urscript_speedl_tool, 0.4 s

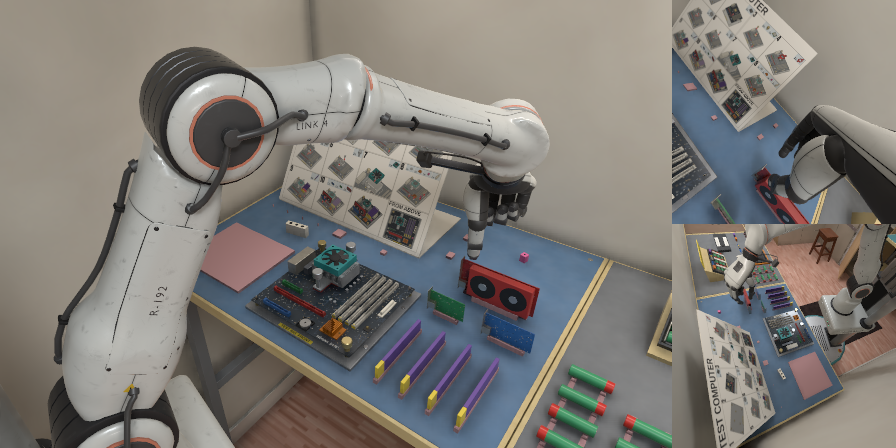R 237 543 746, -3 100 -1, 32 2 95, 21, tips 21 33 177, 22 89 178, 9 62 106, -14 57 94, -30 56 84. Base. Camera 667, -2 56 83, 100 4 0

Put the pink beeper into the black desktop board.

speedl(in_tool([-0.161, 0.167, 0.002, 0.00, 0.00, 0.93]), a=5)
rq_move(239)
set_thumb([0.001, 0.017, -0.005])
set_index([0.001, -0.022, -0.005])
set_middle([0.000, 0.000, -0.008])
set_ring([0.000, 0.000, -0.006])
set_little([0.000, -0.001, -0.004])
set_base([0.000, 0.000, 0.000])
